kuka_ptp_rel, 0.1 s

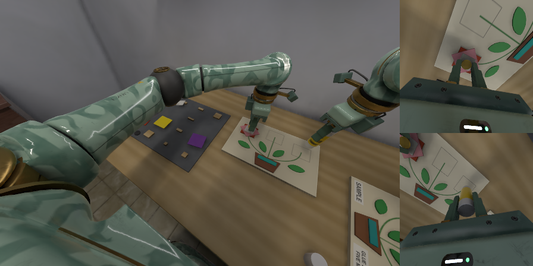R joints 104 28 -77 86 122 -116 45, 613 -131 111, 13 6 -99, 76 -64 7, 29. L joints 99 12 -81 67 120 -116 17, 621 61 42, 0 -1 -100, -97 -24 0, 23. Torso joints 185. Base. Head 32 49. Camera 205 41 413, 56 35 -75, 52 -85 0

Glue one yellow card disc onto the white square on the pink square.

R: GRIP(18.9)
L: PTP_REL {A1 -0.26, A2 0.04, A3 0.01, A4 0.00, A5 -0.33, A6 0.23, A7 -0.19}
L: GRIP(21.2)
